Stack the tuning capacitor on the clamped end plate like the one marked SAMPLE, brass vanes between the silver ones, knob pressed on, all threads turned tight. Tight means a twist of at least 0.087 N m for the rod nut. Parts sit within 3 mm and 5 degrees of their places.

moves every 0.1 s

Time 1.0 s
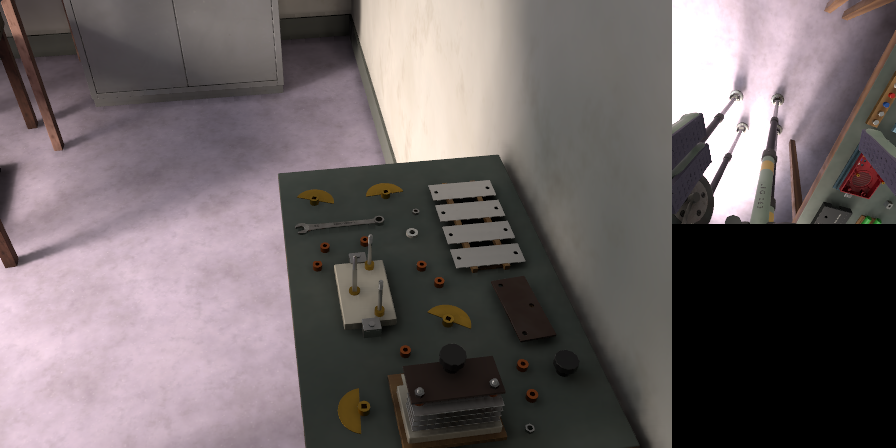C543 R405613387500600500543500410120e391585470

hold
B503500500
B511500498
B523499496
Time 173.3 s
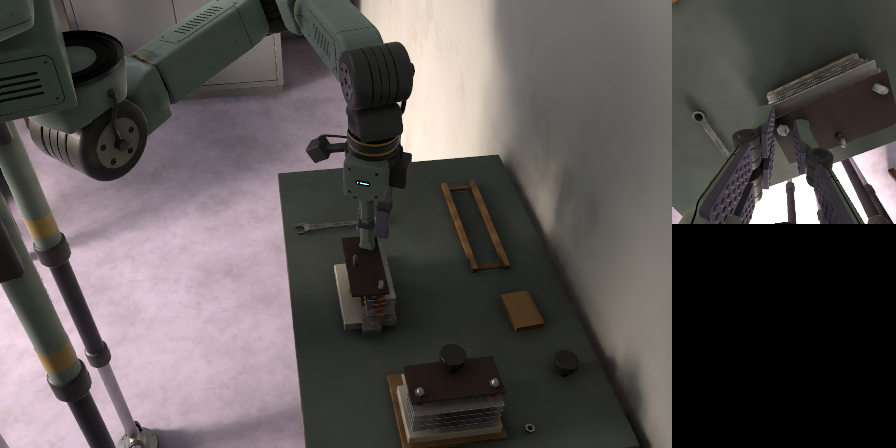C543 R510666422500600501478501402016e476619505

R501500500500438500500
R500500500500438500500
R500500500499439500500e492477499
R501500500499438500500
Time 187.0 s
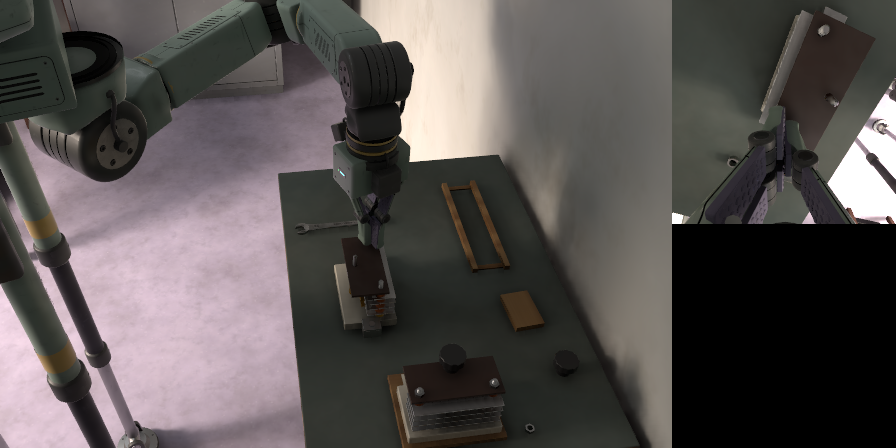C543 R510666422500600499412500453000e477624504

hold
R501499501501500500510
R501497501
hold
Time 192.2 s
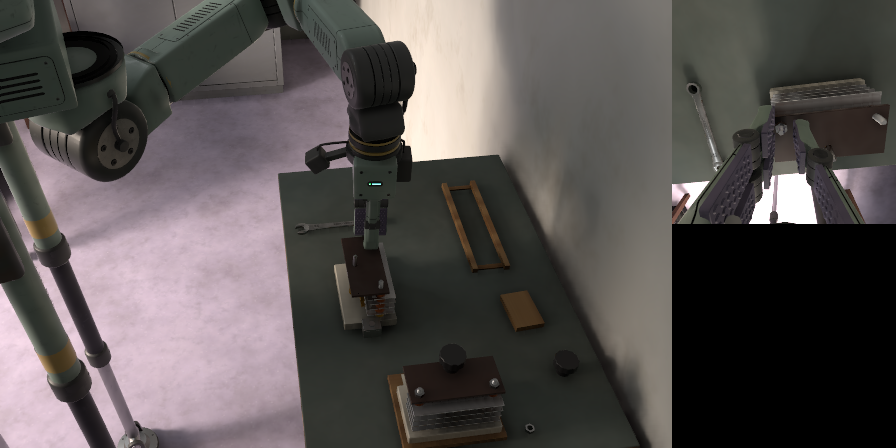C543 R510666422500600501509501400016e476616504

R500500501500445500500
R501500500500445500500
R501500500500444499500
R501501501500445499500e491478500
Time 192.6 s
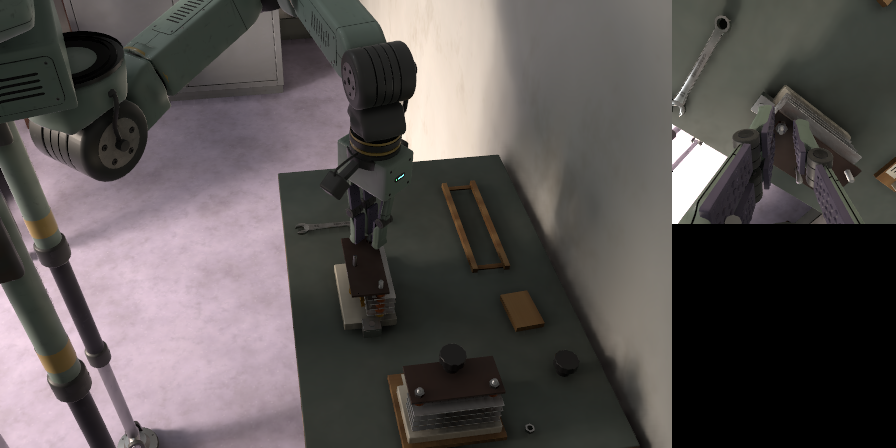C543 R511666422500600501577500436016e474609504

R500501501500444500500
R500500500499445500500e495490500
R500500500500445500500e498498501
R500500501500444500500e498498501
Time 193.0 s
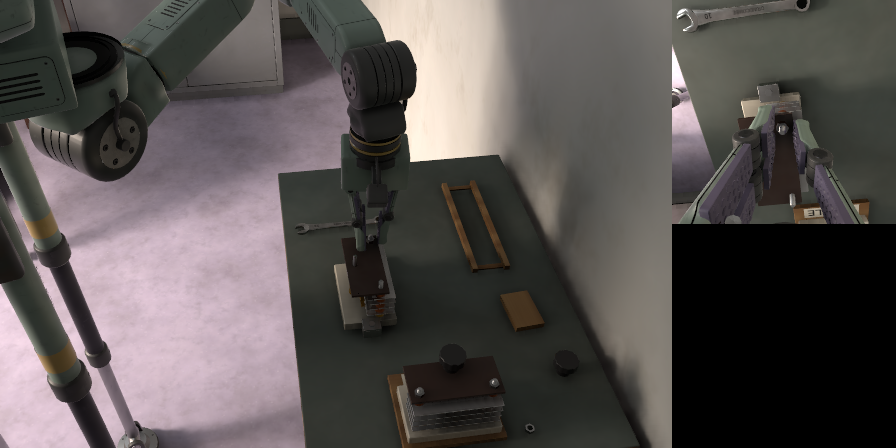C543 R511666422500600500600500508016e472603504

R500501501500448500484e500504502
R500501500500467500500
R500502500500491500500
R500501500500521500500
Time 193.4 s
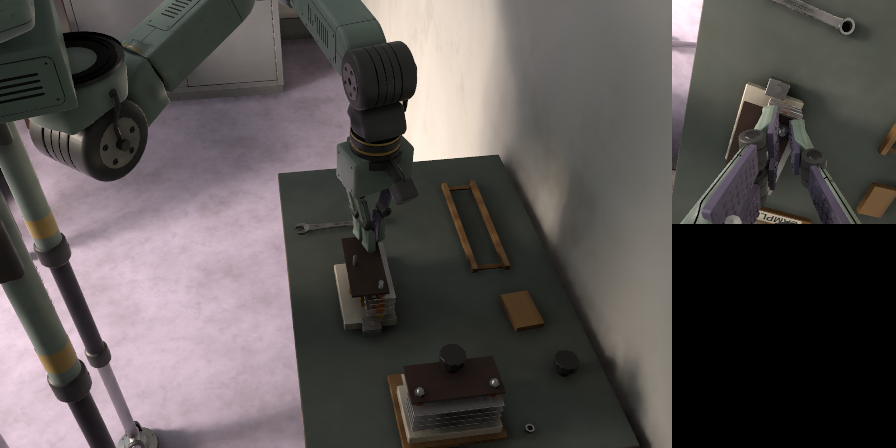C543 R511666422500600500591500542008e472604504

R500501499500543500500
R500501499500554500500
R499502500500553500500
R498502500500541500500
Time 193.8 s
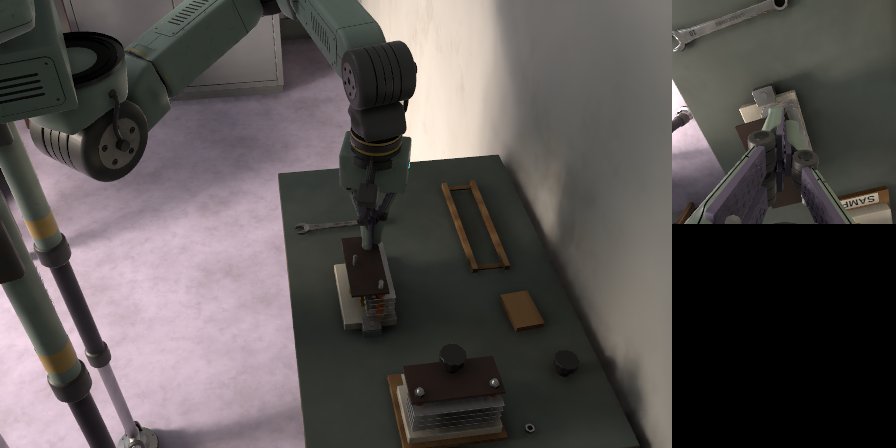C543 R511666422501600500596499473000e474611504

R498502500500521501500
hold
hold
R500500500500500500500
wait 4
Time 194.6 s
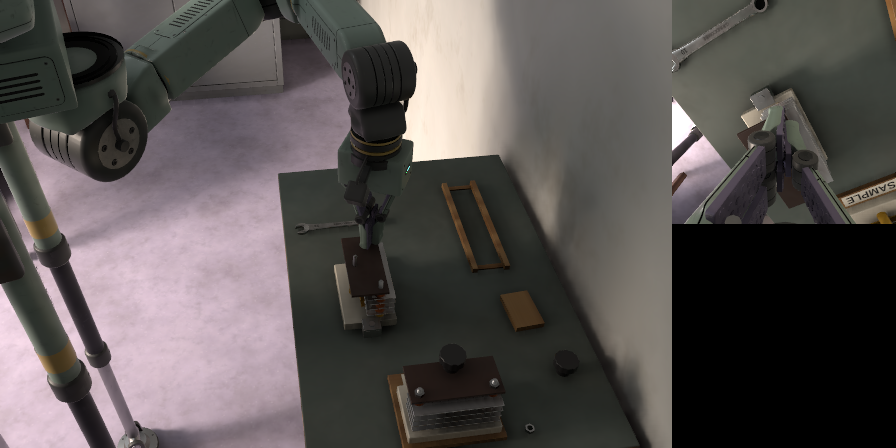C543 R511666422500600500593500464000e475613505

R499498500500500500516
R499497501
R499497501500500501500
R499499501500497501500
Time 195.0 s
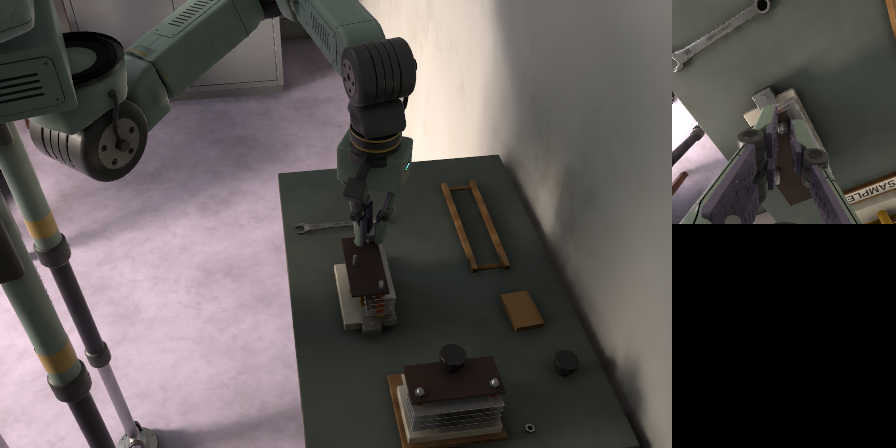C543 R511665422500600500593500464015e474612505

R500501500500481500500
R500502500500463500500
R500501500500452500500
R500501501500450500500
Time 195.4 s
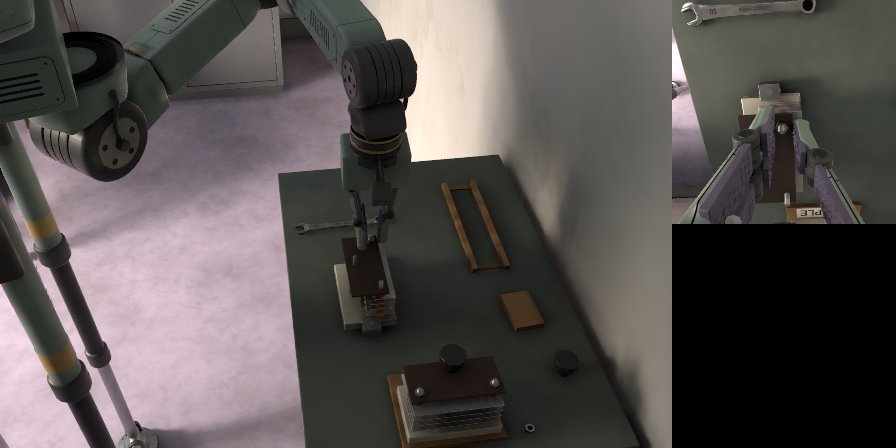C543 R511666422500600500599500514016e473608504

R500502501500450500500
R500502501500453500484
R500502500500472500500
R500501500500494500500
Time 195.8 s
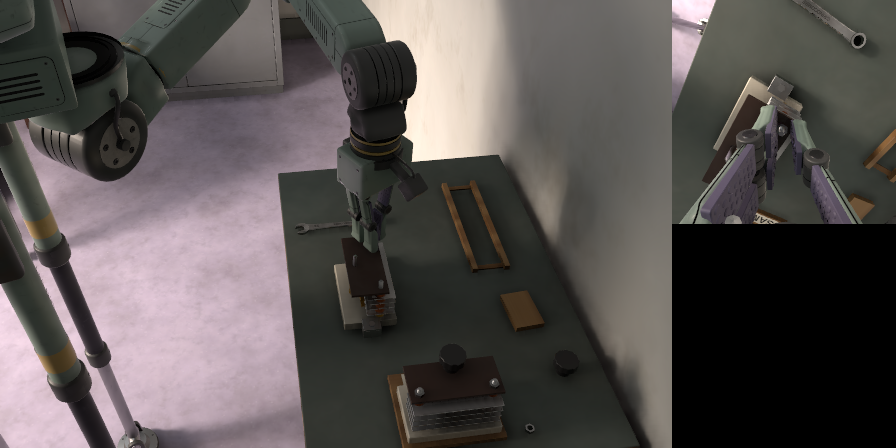C543 R511667422500600500579500561009e471601503

R500501500500522500500
R501500500500544500500
R501500499500556500500
R500500499500556500500
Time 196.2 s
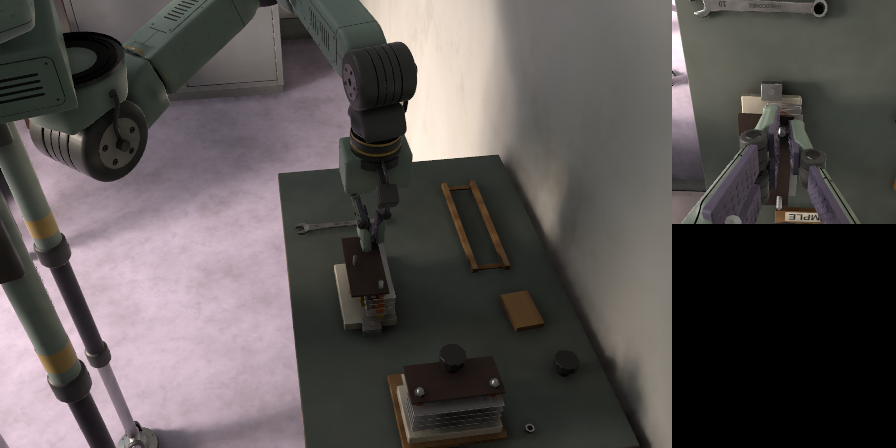C543 R511667422500600500600500506007e473607504

R500500500500488500500
hold
hold
hold
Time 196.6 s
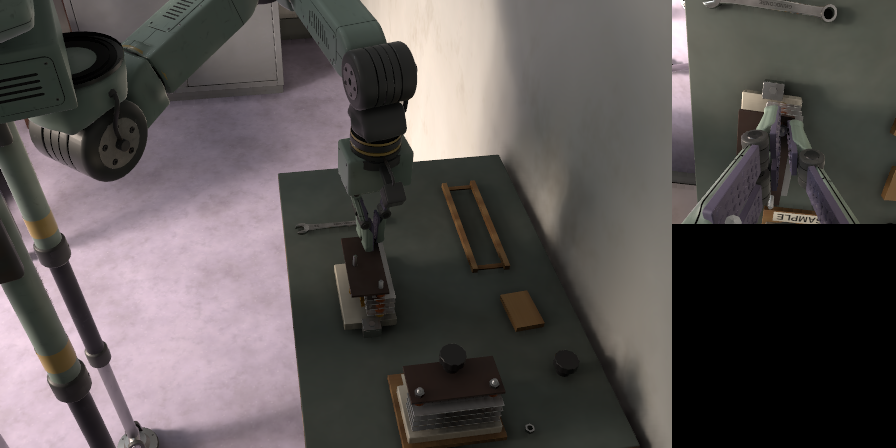C543 R511666422500600500597500525006e472606504

hold
R500500500500515500500
R500500500500528500500
R500501500499524500500
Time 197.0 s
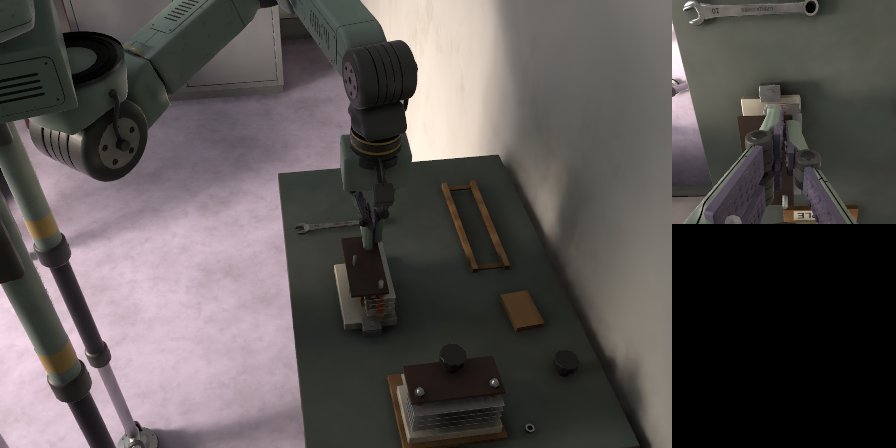C543 R511666423501600500600499502000e473607504

hold
hold
hold
R498499500500500501510
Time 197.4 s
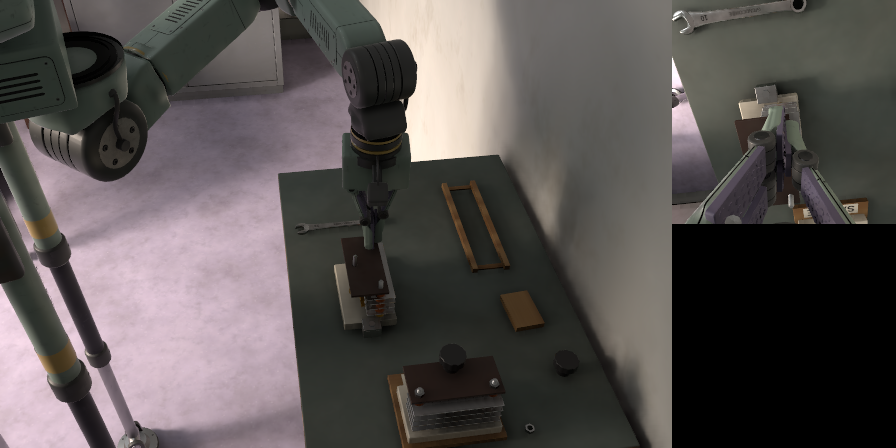C543 R511666422500600500600500498000e473609505

R498497500
hold
R500499500500497500500
R500500500500481500500
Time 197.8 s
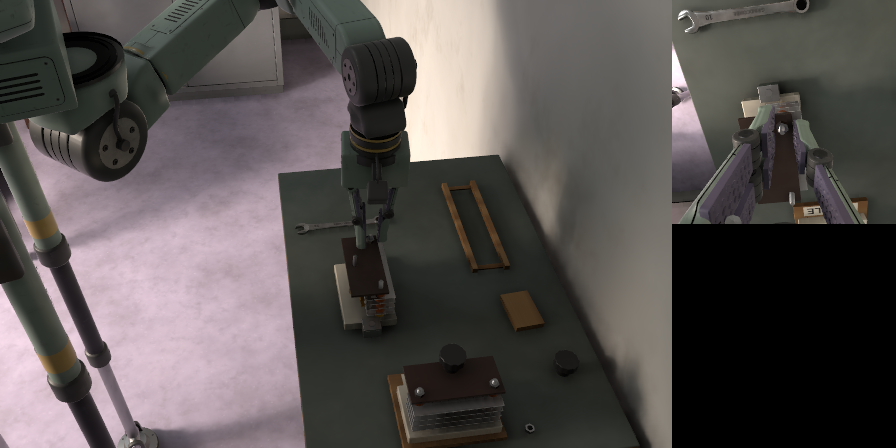C543 R511665422500600500600500501016e473608505

R500501500500463500500
R500501501500452500500
R500501501500451500500e497493499
R500501501500450500500e500501500
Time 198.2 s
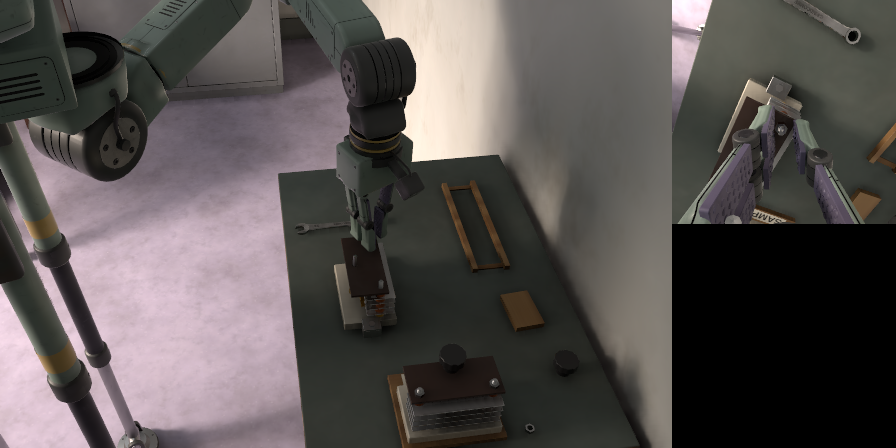C543 R511666423500600500578500562016e471603504

R500502500500454500484
R499502500500471500500
R499502500500494500500
R500501500500522500500
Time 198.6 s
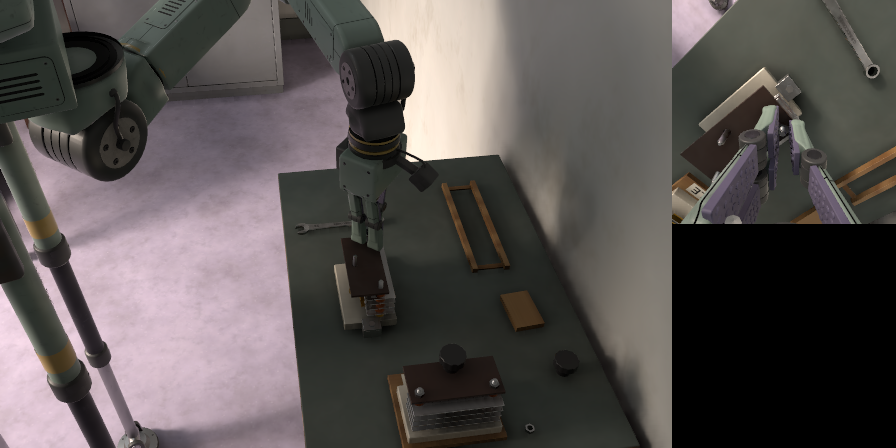C543 R511666423500600500557500582008e471602504

R501501500500544500500
R501501500500554500500
R500502500501554500500
R499502499500541500500
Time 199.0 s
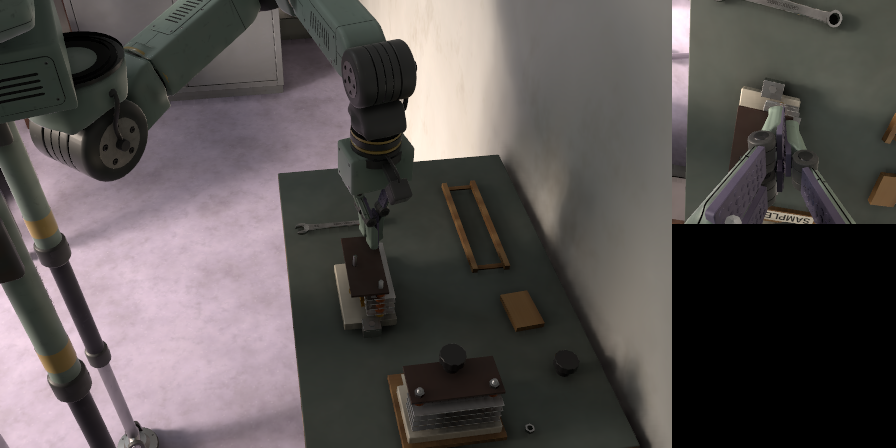C543 R511666423501600500597499526000e473609505

R499502499500523500500
hold
hold
R500500500500500500500
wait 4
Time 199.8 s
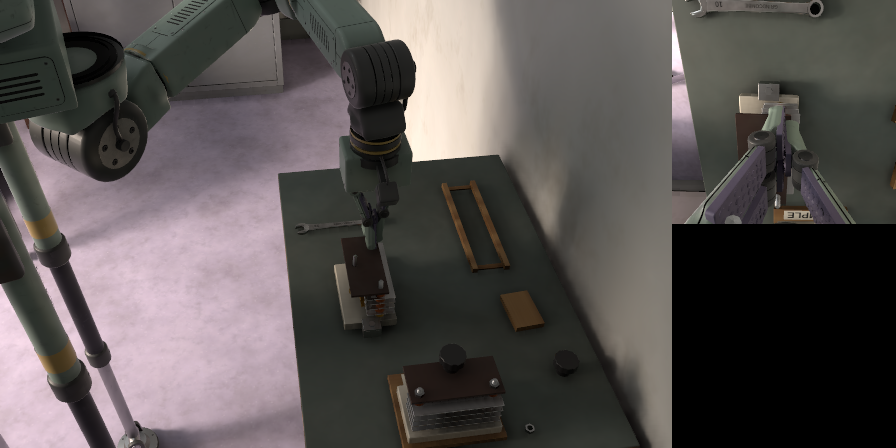C543 R511666423501600500599499515000e474611505

R499498500500500501516
R499497500
R499497499
R500499500500497500500
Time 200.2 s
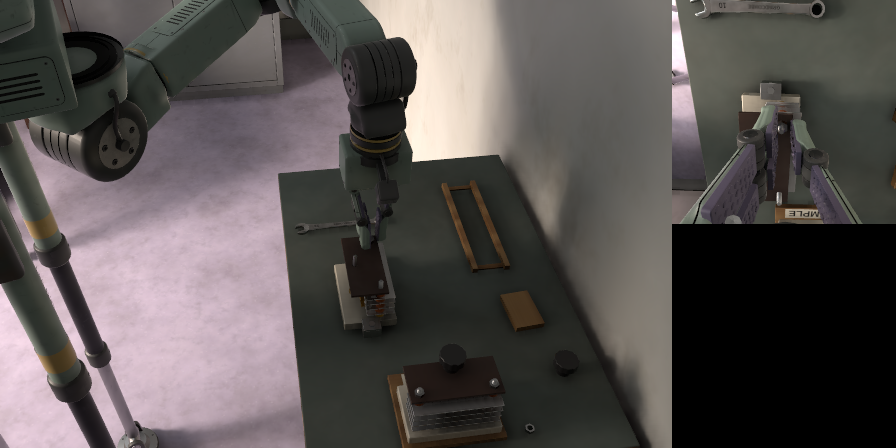C543 R511665422500600500599500515015e474610505

R500501500500481500500
R500501501500463500500
R499501501500452500500
R499501500500450500500
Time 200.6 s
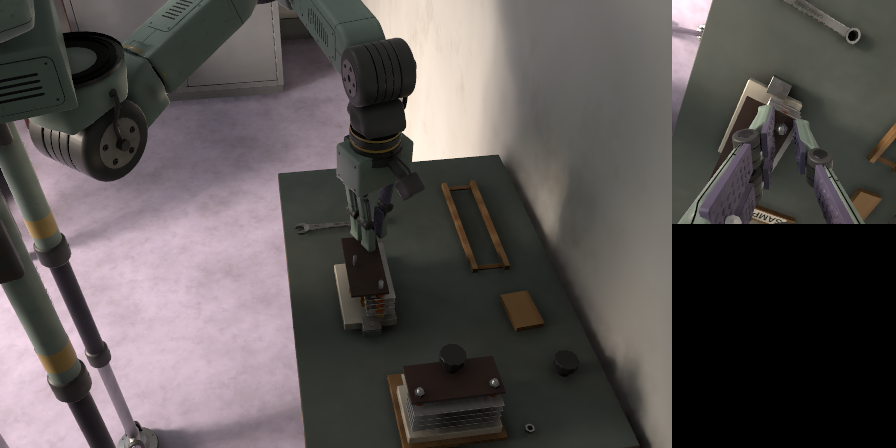C543 R511666423500600500579500561016e472606504

R500502500500451500500
R500502500500453500484e500500500
R500502500500472500500
R500502500500493500500e503512503
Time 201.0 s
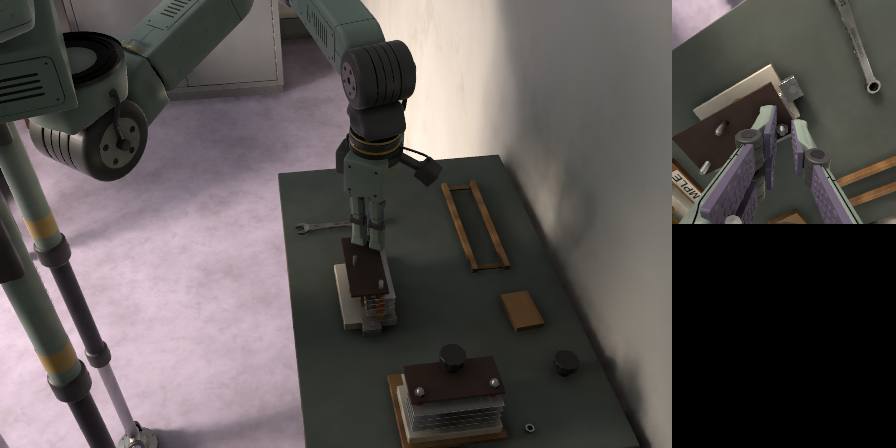C543 R511666423500600500538500592010e471604504

R500501500500523500500
R501500500500546500500
R501500500500558500500
R501500500500557500500
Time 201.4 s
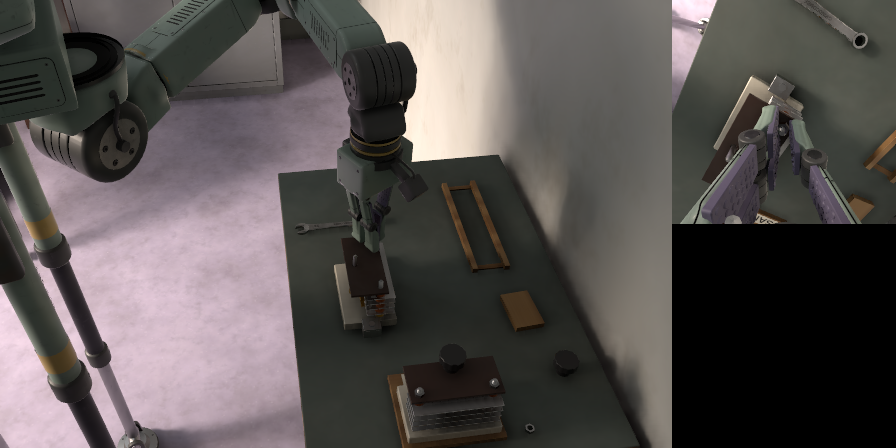C543 R511667422500600500585500553009e474610505

R500500500500486500500
R500500501
hold
hold
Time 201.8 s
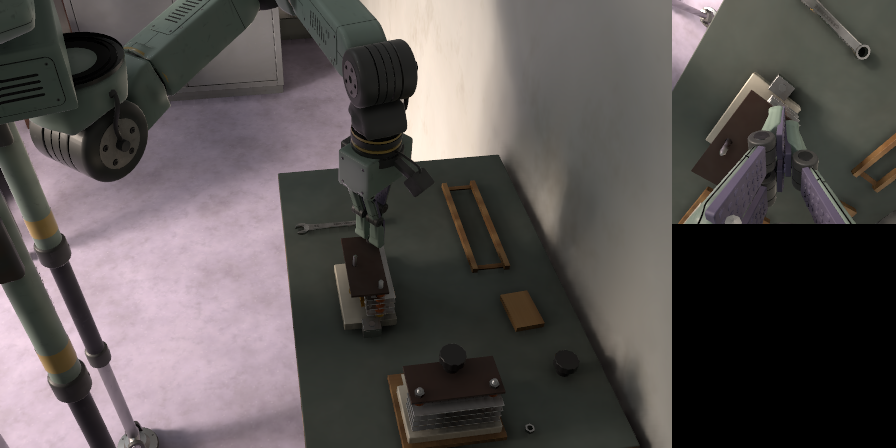C543 R511666423500600500571500571000e473609505

hold
R498500498500500500510
R497498498
hold
hold
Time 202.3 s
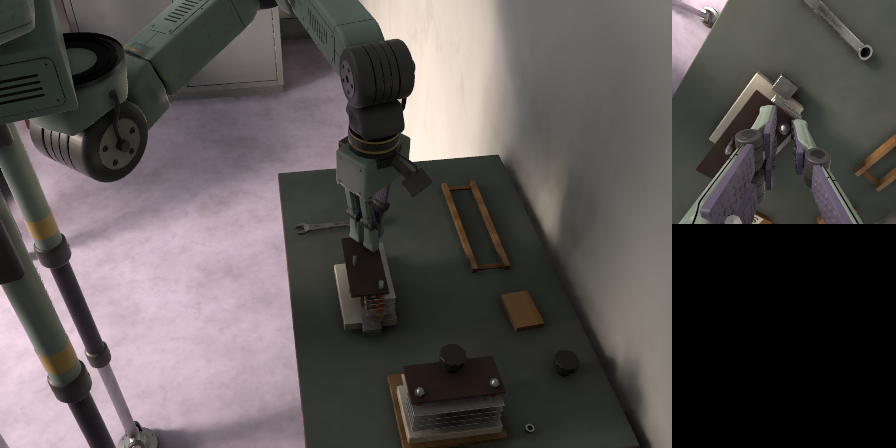C543 R510666422500600500571500571016e473608504

R500502500
R500503499
R500503499
R500501500500500500484
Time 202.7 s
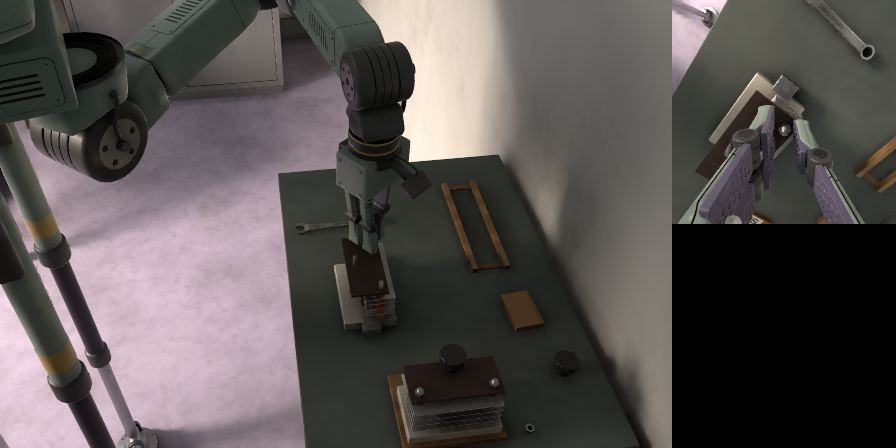C543 R510666422500600500571500571016e473608504

R500501500500501500500
R500501500500505500500
R500501499500525500500
R499501499500546500500
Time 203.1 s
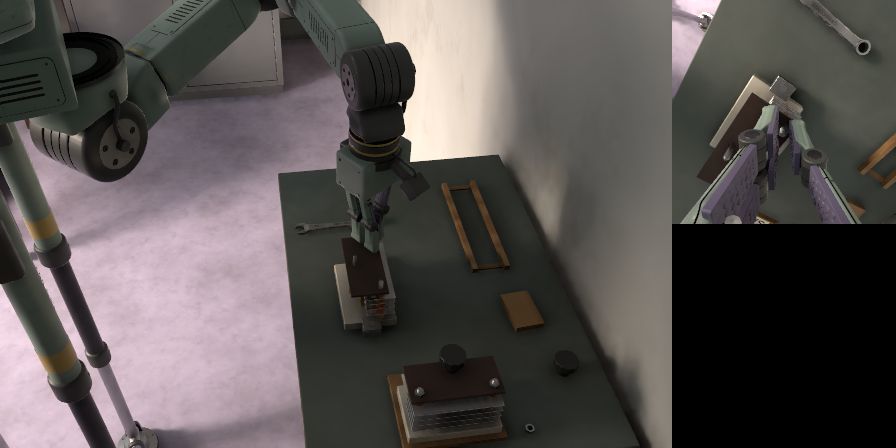C543 R511667422500600501580500560009e473610505

R500501498499557500500
R500501498499557501500
R499501498500544501500
R500500500500496500500
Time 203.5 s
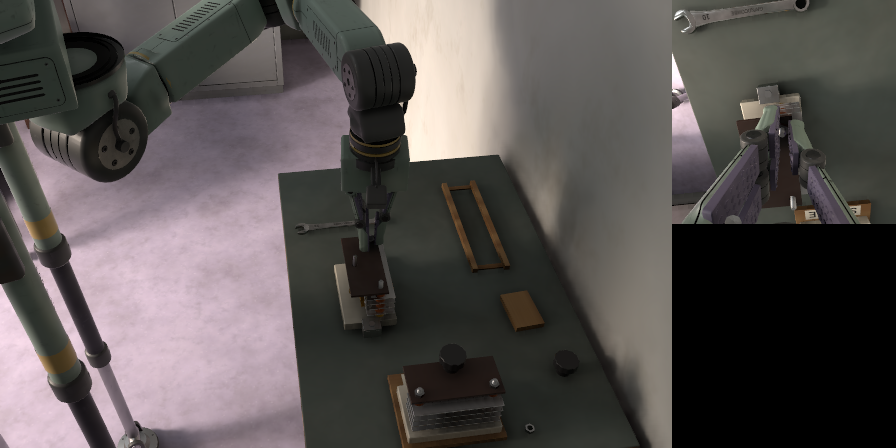C543 R511667422500600500600500492007e476616505

hold
hold
hold
hold
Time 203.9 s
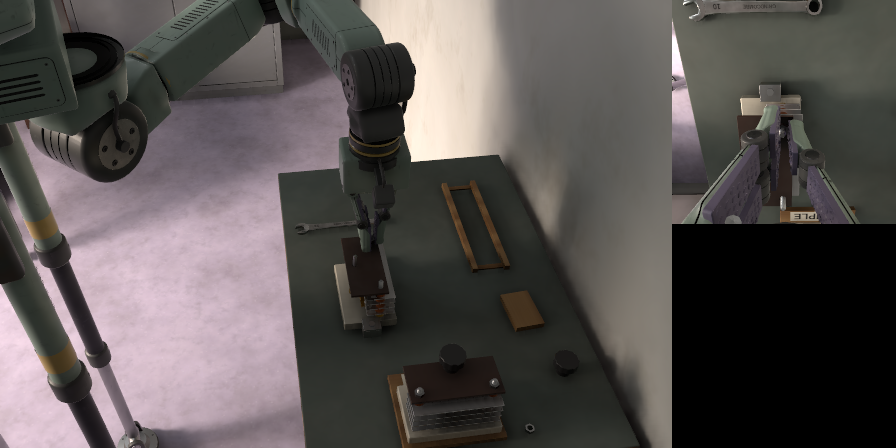C543 R511667422500600500599500511006e475615505

R500500500500515500500
R500500500500528500500
R500500500500525500500
hold
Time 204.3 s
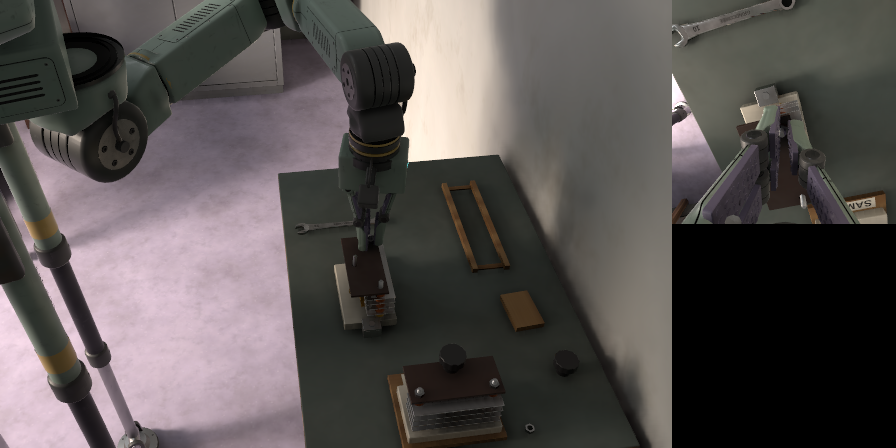C543 R511667422500600500599500484006e475617505

hold
hold
R500500500500501500510
R500500500500501500509
hold
